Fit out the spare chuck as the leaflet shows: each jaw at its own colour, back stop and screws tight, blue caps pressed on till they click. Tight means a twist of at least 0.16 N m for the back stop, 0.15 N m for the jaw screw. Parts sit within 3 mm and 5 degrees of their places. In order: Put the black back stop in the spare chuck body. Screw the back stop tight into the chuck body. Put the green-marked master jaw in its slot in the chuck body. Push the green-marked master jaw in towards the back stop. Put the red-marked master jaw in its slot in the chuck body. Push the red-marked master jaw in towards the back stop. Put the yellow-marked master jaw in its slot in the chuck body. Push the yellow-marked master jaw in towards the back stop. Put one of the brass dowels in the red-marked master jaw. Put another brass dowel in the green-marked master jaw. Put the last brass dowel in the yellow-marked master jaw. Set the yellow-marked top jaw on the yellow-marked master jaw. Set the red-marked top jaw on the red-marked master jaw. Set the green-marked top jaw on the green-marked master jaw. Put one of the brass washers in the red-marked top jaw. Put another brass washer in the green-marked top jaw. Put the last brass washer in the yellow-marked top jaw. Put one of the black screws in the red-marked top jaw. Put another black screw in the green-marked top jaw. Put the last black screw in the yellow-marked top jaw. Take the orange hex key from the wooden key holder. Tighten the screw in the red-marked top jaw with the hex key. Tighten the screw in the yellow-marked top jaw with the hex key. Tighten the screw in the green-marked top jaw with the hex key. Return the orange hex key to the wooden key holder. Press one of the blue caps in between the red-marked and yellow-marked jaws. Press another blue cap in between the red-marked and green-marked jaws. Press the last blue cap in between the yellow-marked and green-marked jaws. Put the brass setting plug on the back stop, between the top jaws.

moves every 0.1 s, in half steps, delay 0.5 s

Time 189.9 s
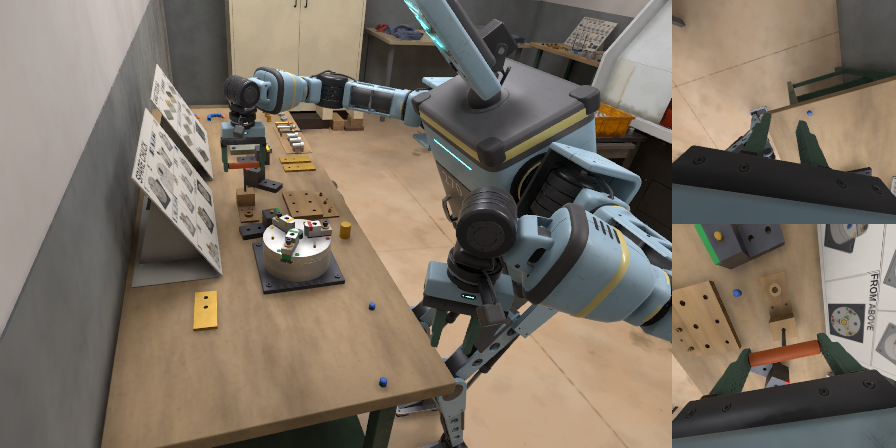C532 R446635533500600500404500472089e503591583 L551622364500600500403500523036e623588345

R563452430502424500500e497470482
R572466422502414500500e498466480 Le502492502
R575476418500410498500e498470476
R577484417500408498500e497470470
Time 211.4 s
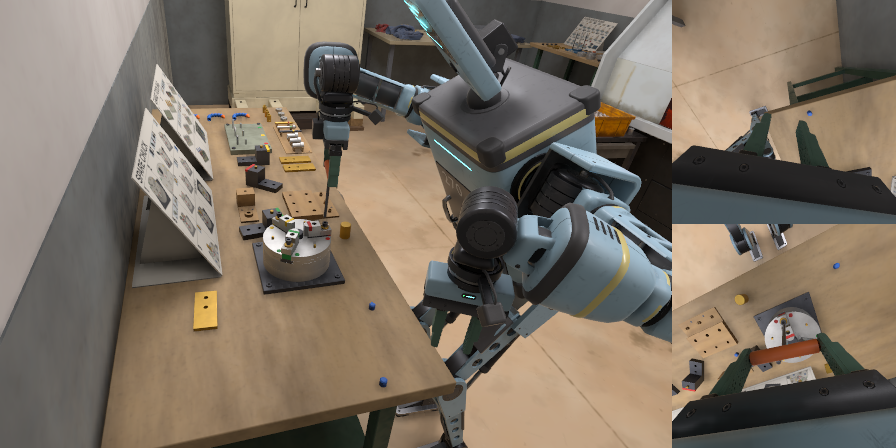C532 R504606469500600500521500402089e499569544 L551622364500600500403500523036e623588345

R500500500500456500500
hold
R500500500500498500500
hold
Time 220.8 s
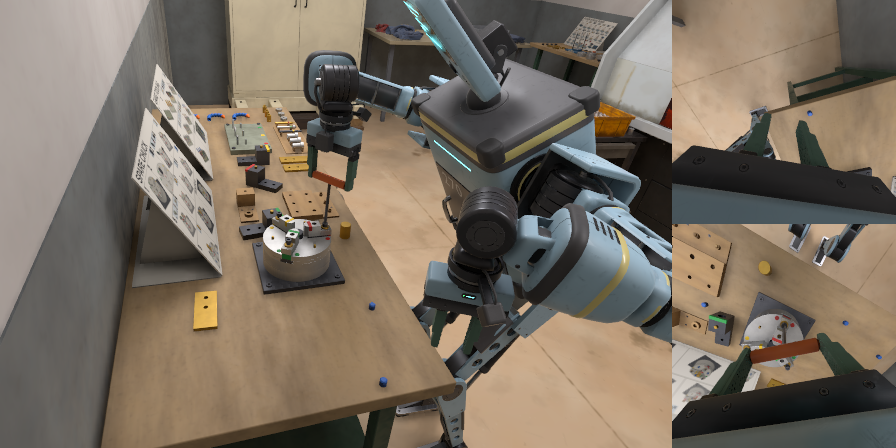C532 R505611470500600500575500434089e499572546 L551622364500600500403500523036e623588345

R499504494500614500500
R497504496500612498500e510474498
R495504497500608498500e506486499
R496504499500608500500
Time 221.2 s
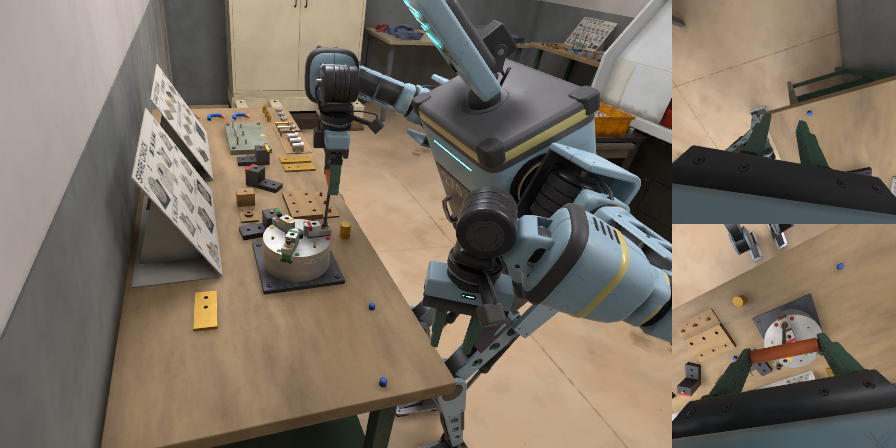C532 R505611469500600500500500400089e500567546 L551622364500600500403500523036e623588345

R496506499500612500500
R494506501500614500500e508480499
R494506501500614500500e512472500
R494506503500614500500
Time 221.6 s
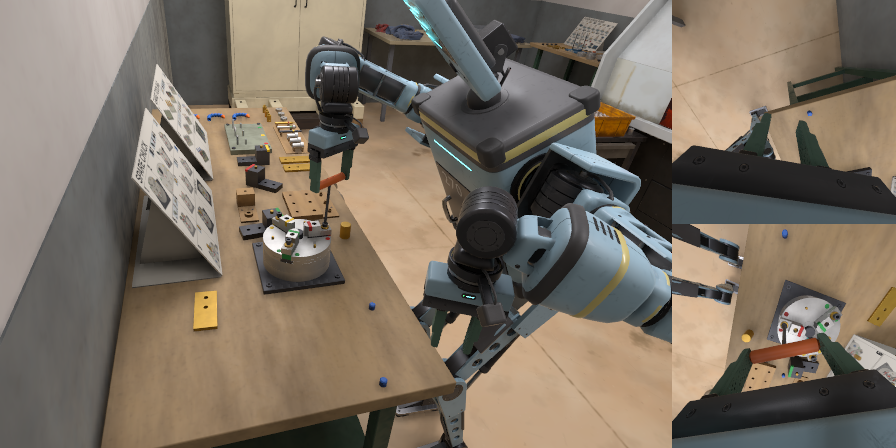C532 R505611468500600500433500426089e502562545 L551622364500600500403500523036e623588345

R494506503500614500500e513474502
R495506505500614498500
R497506505500614500500e516470501
R499506506500616500500
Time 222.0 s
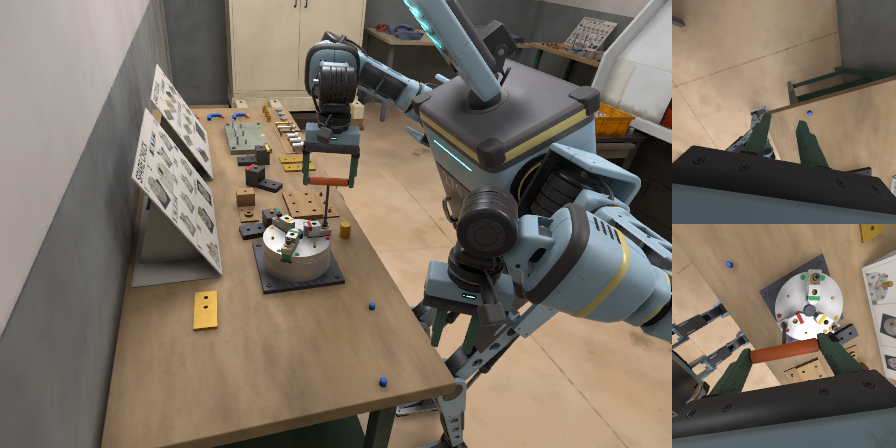C532 R504611468500600500400500509089e503559545 L551622364500600500403500523036e623588345

R499506506502616500500e518470499
R499506506502614500500
R501506506500614500500e522466496
R503506508500614500500
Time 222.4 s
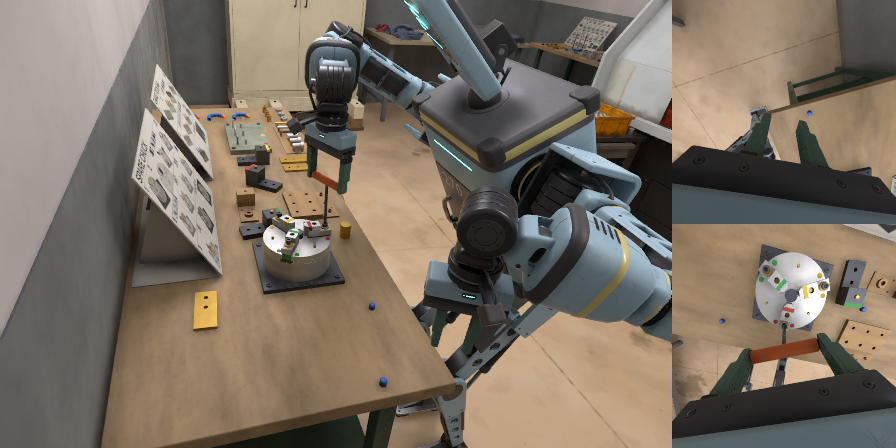C532 R503611469500600499440501580089e506553545 L551622364500600500403500523036e623588345

R503506506500612500500e527466493
R503506504502578500500
R501506504502534500500
hold
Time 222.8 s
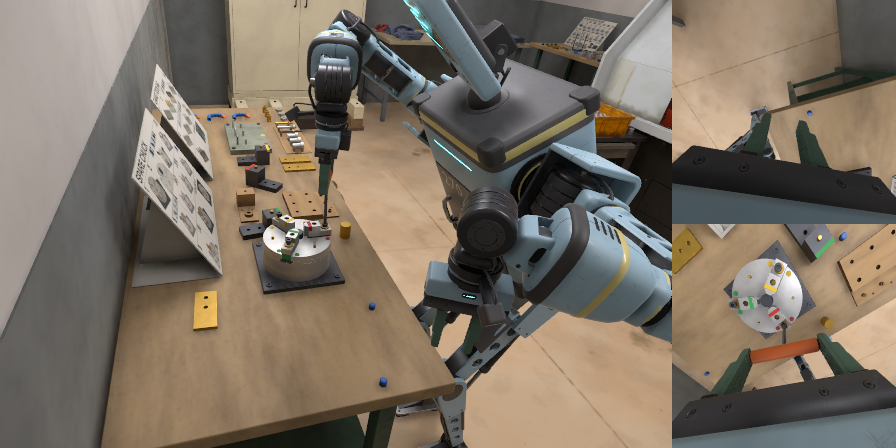C532 R503611470500600500521500598089e510547545 L551622364500600500403500523036e623588345

hold
hold
hold
R498504502502494500500
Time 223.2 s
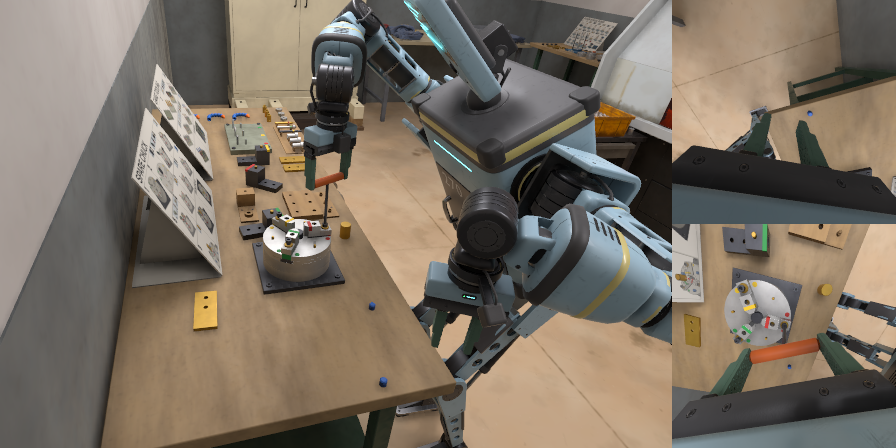C532 R503611470500600499576500565089e515540545 L551622364500600500403500523036e623588345

R498500502502486500500e488514502
R498482502502482500500e485518507
R496464501502476500500e485518509
R490464502502446500500e483522509
R485476505500414500500e481526509
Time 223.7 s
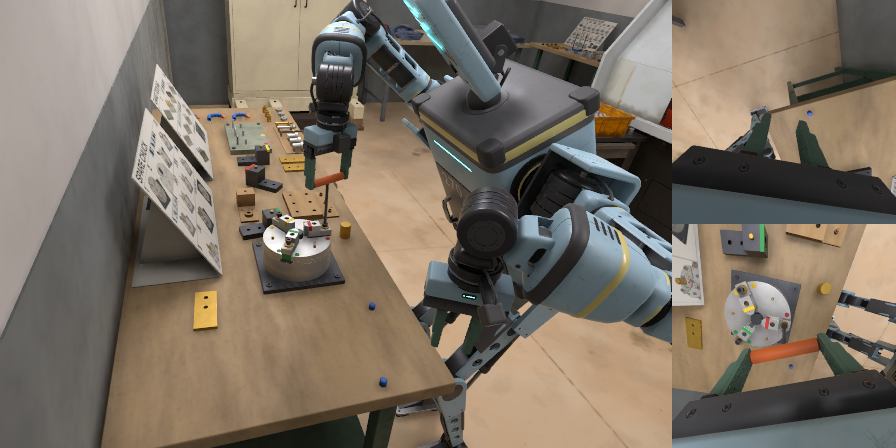C532 R503611470500600499577501564089e515540545 L551622364500600500403500523036e623588345

R479488506500398500500e481528507
R478496504500394500500e481530507
R478500504502392500500e480532503
R479500506502390500500e482532503
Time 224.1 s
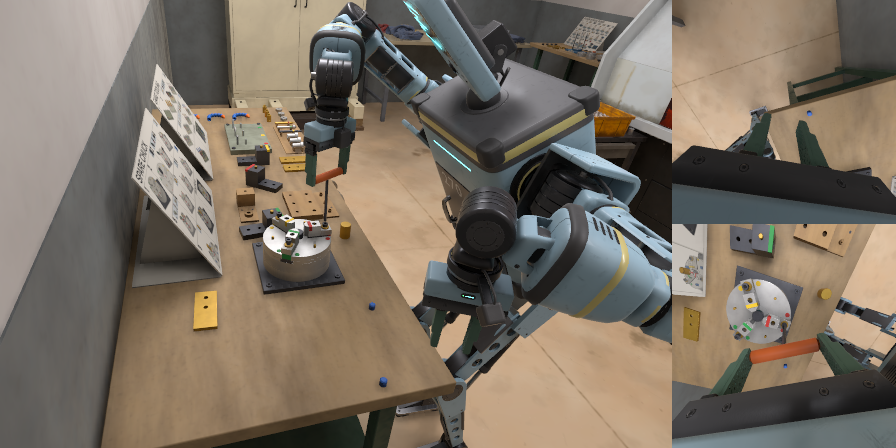C532 R503607471500600500568500574089e512543546 L551622364500600500403500523036e623588345

R481500505500388500500e484530503
R480500503500388500500e484532503
R478500504500390500500e486528500
R479500506502390500500e490522500
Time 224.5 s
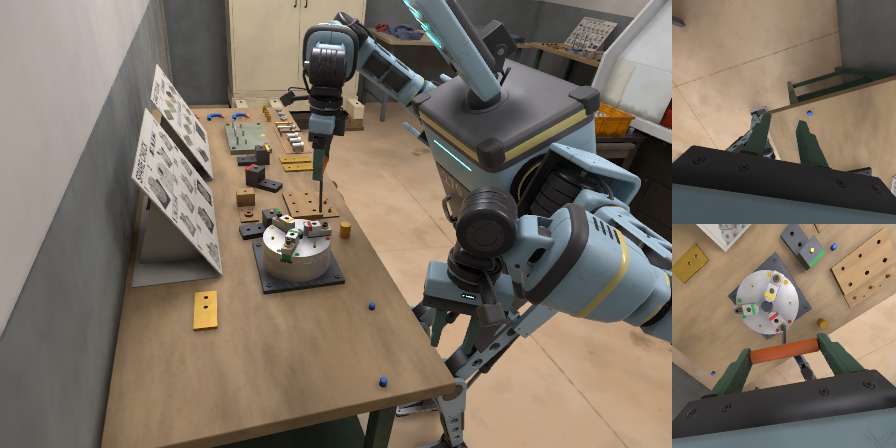C532 R499604472500600500513500599089e508549548 L551622364500600500403500523036e623588345

R479500506502390502500
R481500505500390500500
R478500504500390500500e492520501
R478500504500390500500
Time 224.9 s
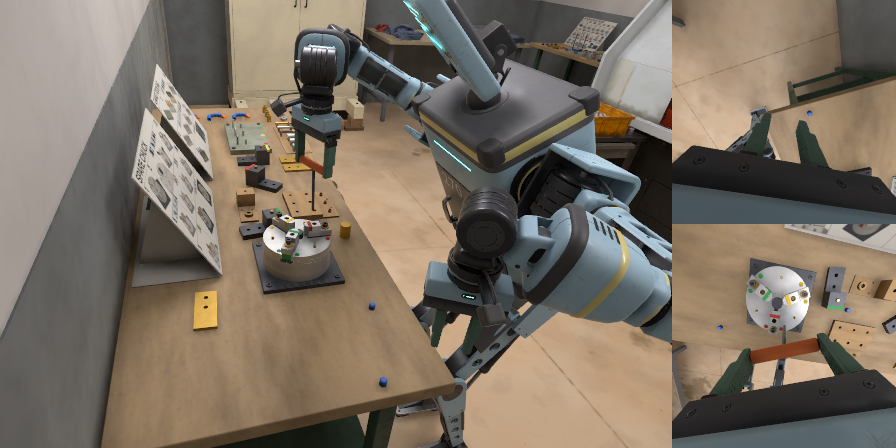C532 R494604473500600500429500570089e504556549 L551622364500600500403500523036e623588345

R480500503500390500500
R481500505500390500500
R481500505502388502500e496514499
R479500506500390502500e496512499
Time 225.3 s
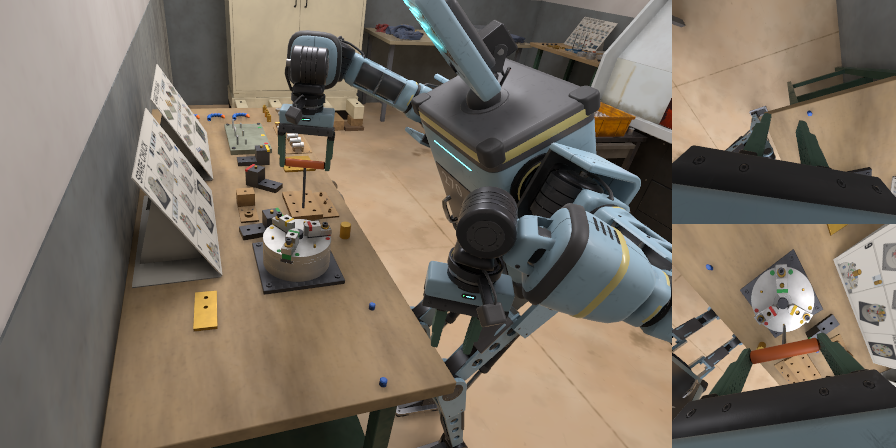C532 R490604474500600500400500496089e502562549 L551622364500600500403500523036e623588345

R479500506500390500500e496514499
R479500506502390500500e498510498
R480500503500392500500
R482498503500398500500
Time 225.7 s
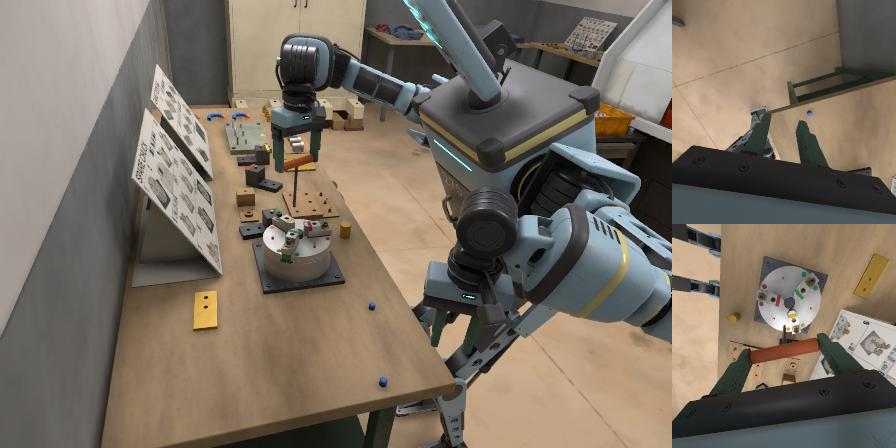C532 R485604475501600500435500424089e500567548 L551622364500600500403500523036e623588345

R485502505500416500500e503492504
R488500502500438502500e505484503
R494498503500468502500e502490502
R498500500500490500500
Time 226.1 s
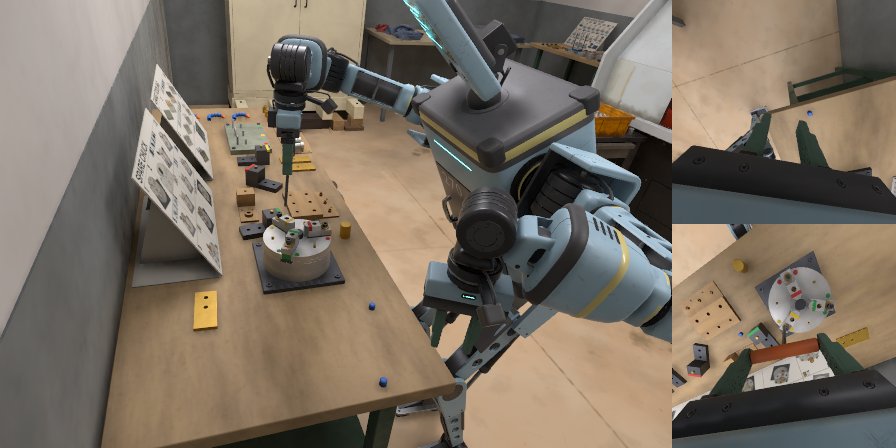C532 R481604476501600500512500401089e499569548 L551622364500600500403500523036e623588345

hold
hold
hold
hold
